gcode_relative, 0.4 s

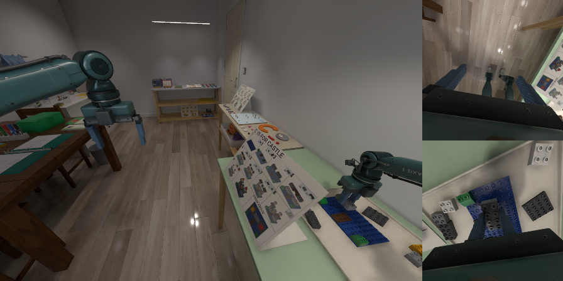R 380 -629 66, 0 0 -100, -17 -99 0, 30. L 533 184 345, 0 0 -100, 0 -100 0, 110. Base. Camera 118 -17 570, 85 -16 -51, -19 -98 0

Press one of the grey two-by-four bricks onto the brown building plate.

T1 G91 G1 X13.6 Y-11.1 Z-18.3 A0.2 B-0.1 C5.5 S0.0
